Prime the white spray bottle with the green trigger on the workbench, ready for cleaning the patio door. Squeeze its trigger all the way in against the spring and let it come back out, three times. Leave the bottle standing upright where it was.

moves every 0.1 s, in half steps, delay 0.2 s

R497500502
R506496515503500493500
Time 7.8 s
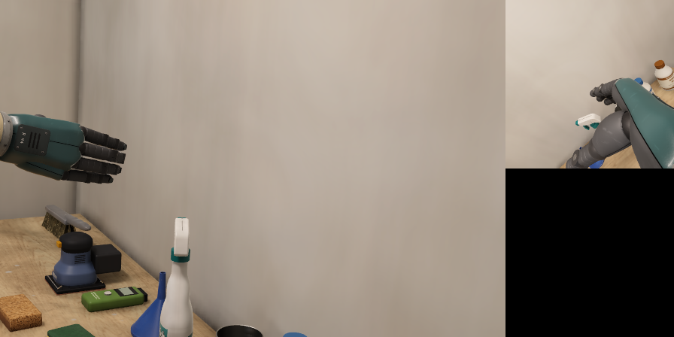C512 R445545494515527595598508483096t515488623i521606624m504606625r487607622l472604602e421561377

R520492535507500483500
R536492561511504475500
R543494578515510472500
R543500588513520474500e590526613
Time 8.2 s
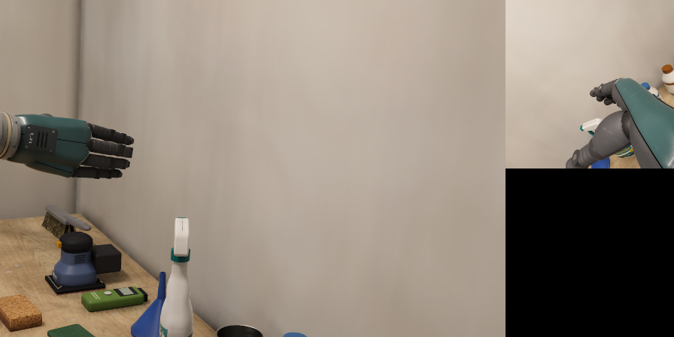C512 R448544498517522596599501483096t515488623i521606624m504606625r487607622l472604602e424561379

R537508587509528479500e604566650
R528516574506532488500e595604668
R521520554503532498500
R513522540500532503500e537622663
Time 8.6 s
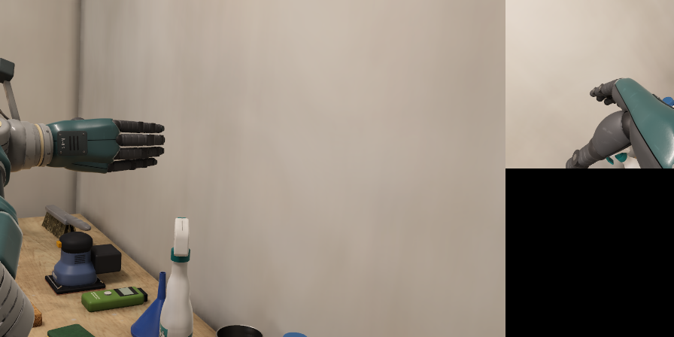C512 R458544515533512594594486468096t515488623i521606624m504606625r487607622l472604602e441568402

R508524536495534506500
R503524535493534507500
R499524530491530509500
R493512525493524505500e482534592
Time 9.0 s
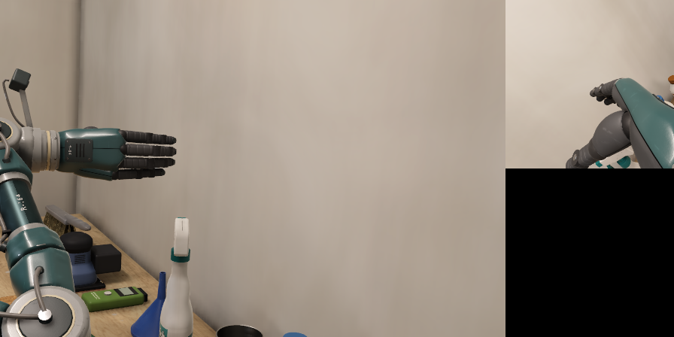C512 R462549524553514583585487448096t515488623i521606624m504606625r487607622l472604602e450592437

R492508520494522502500e456580617
R498518518492524506500e419618648
R504536517488530514500e401610641
R503538518485534513500e407570615
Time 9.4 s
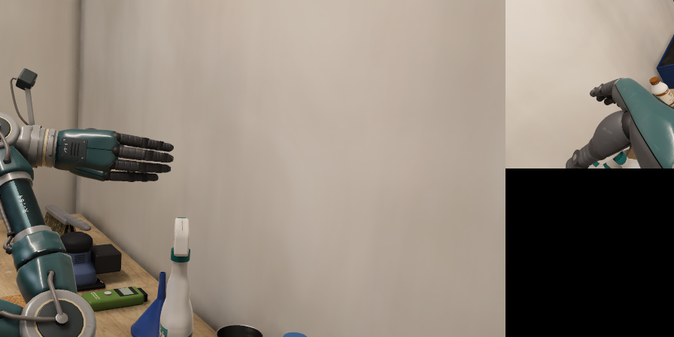C512 R462553528566520572575487435096t515488623i521606624m504606625r487607622l472604602e445602460

R497530517484534512500e420540588
R494528516484534512500e427522577
R494528516485534513500e431512566
R494530516484532512500e437506557
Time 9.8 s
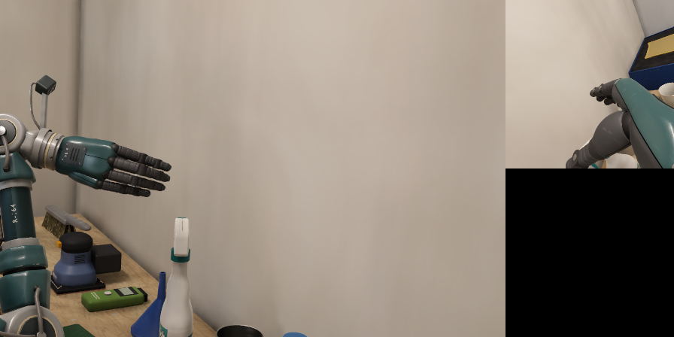C512 R463560532578534553560486421096t515488623i521606624m504606625r487607622l472604602e427619485

R494528516484532512500e440502550
R493528515482532513500e442498546
R492528513482530513500e444494542
R493530510482530513500e448492537
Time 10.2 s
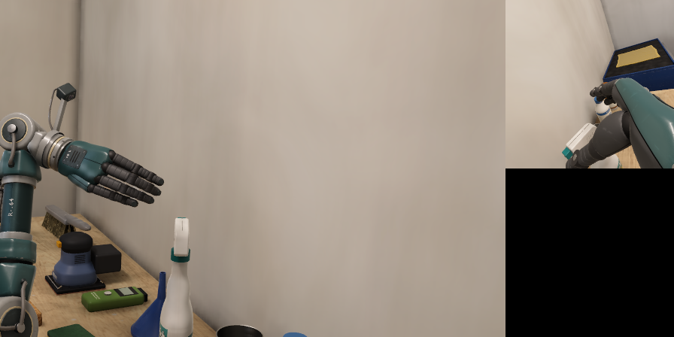C512 R463567535584546529541480411096t515488623i521606624m504606625r487607622l472604602e413620498

R493530510482530513500e449486536
R494530512480530514500e448480537
R493530510480530514500e451476535
R493528510481526511500e456474531
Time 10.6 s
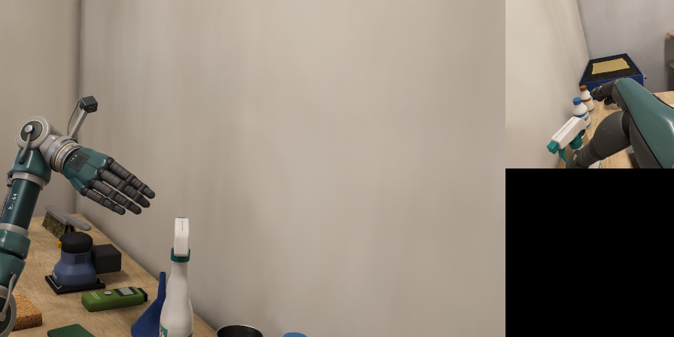C512 R462574536582556503524471407096t515488623i521606624m504606625r487607622l472604602e402618506

R493524507483522510500e463476524
R493516505487514506500e476480517
R496506501495508503500e489488508
hold
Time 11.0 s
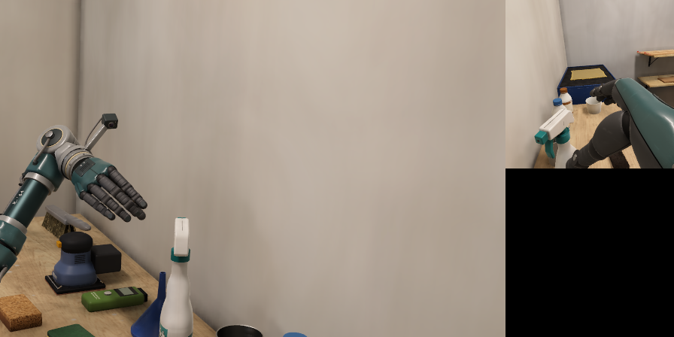C512 R461580538576562481510460409096t515488623i521606624m504606625r487607622l472604602e393614512

hold
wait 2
R496498498
R495496496
R494496495
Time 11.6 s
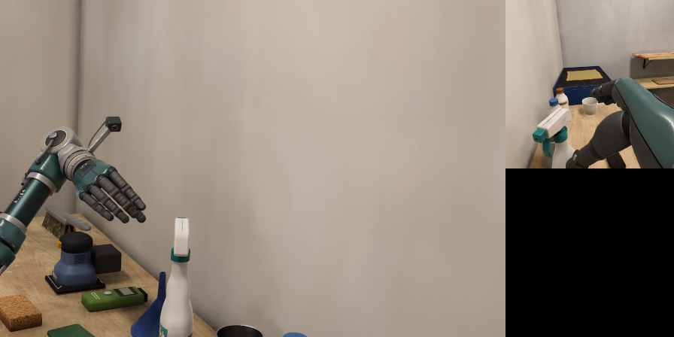C512 R460580538575562479508459409096t515488623i521606624m504606625r487607622l472604602e391612513

hold
R496498498
hold
R502500499
R524506500500498500500
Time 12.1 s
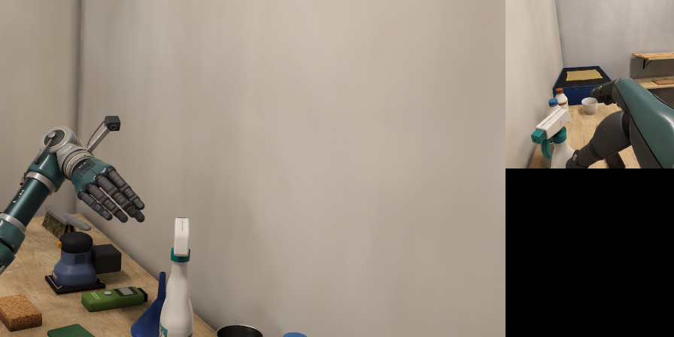C512 R460580538575562479508459409096t515488623i521606624m504606625r487607622l472604602e391613513

R550514499500496500500
R561526493500496500500
R556534489
R544534489
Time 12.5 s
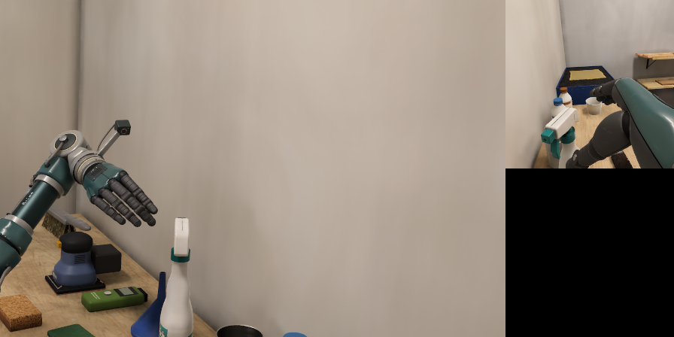C512 R467582538575562480510459409096t515488623i521606624m504606625r487607622l472604602e393612513

R534528488
R525520490
R519516492
R511510495
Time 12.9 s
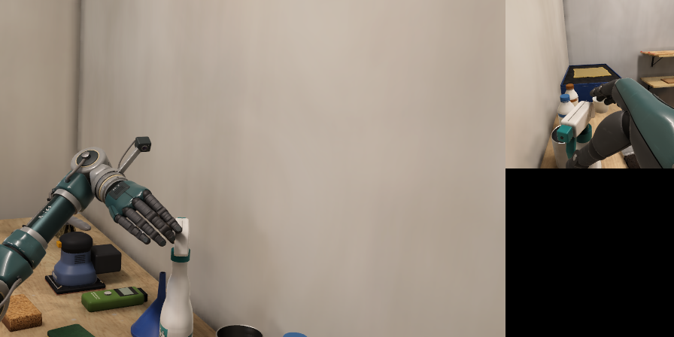C512 R477589536576562480510459409096t515488623i521606624m504606625r487607622l472604602e398614510

R505506497
hold
hold
Rt500502501i500498501m500497500r500497500l500498501
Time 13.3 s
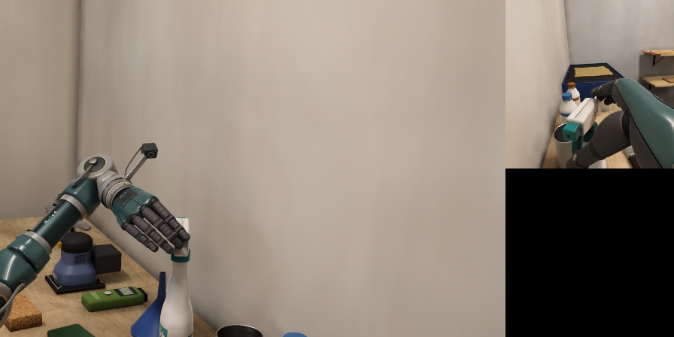C512 R479592535576562480510459409096t515488623i521606624m504606625r487607622l472604602e399615509

Rt500508501i500492501m500492500r500492500l500494503
Rt500511501i500489501m500488500r500488500l500492504
Rt500512500i500487500m500488500r500488500
Rt500500501i500489500m500488500r500488500l500496502
Rt500508502i500498501m500501500r500497500l501496502
Rt500524502i500492502m500499500
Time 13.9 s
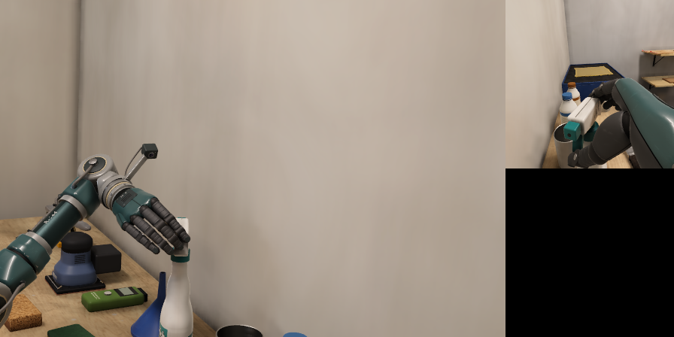C512 R479592536576562480510459409085t515495624i521596625m504595625r488595622l472597606e399615509

Rt501540499i499487501m500498500
Rt501539498i499481501m500492500
Rt502534498i499479501m500490500
Rt505530497i499477500m500488499r500499500l500499500
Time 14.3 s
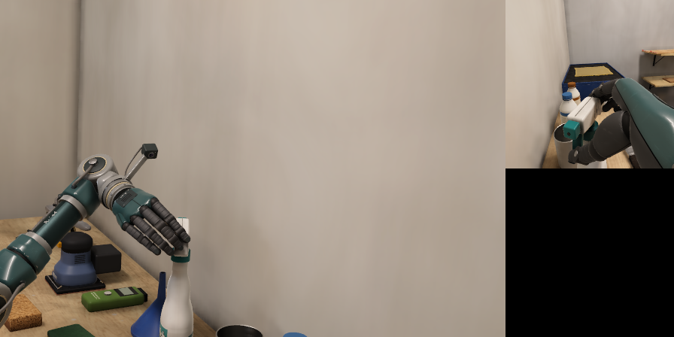C512 R479592536576563481510459409080t514501625i521596626m504595625r488591622l473593608e399615509

Rt507529497m500488499
hold
hold
Rt508530497m500492500r500499500
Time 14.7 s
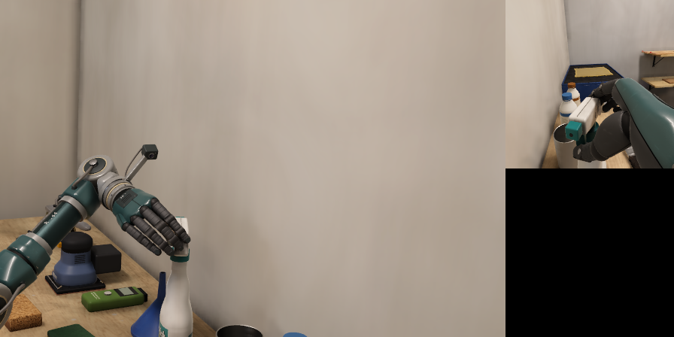C512 R479592535576562480510458410072t511505625i521593626m504592625r488591622l473592608e399615509

hold
hold
Rt508530497
R496494498
